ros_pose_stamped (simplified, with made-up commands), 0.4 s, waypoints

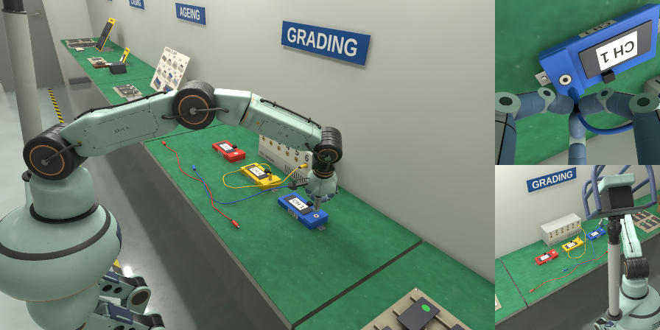R 609 -314 82, 23 21 -95, 74 60 31, 7, tips 0 -13 132, 9 5 133, -10 5 133. Base. Camera -28 -858 686, 48 72 -50, 84 -55 2
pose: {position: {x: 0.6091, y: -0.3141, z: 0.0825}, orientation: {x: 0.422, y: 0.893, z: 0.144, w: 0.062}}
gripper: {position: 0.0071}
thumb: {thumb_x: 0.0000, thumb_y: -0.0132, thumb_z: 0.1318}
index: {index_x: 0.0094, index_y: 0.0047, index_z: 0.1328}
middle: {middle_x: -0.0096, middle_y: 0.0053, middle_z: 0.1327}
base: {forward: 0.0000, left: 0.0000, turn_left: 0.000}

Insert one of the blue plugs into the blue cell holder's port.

pose: {position: {x: 0.6094, y: -0.3145, z: 0.0798}, orientation: {x: 0.427, y: 0.893, z: 0.130, w: 0.056}}
gripper: {position: 0.0000}
thumb: {thumb_x: 0.0000, thumb_y: -0.0067, thumb_z: 0.1276}
index: {index_x: -0.0003, index_y: 0.0000, index_z: 0.1255}
middle: {middle_x: 0.0010, middle_y: -0.0001, middle_z: 0.1251}
base: {forward: 0.0001, left: 0.0000, turn_left: 0.000}
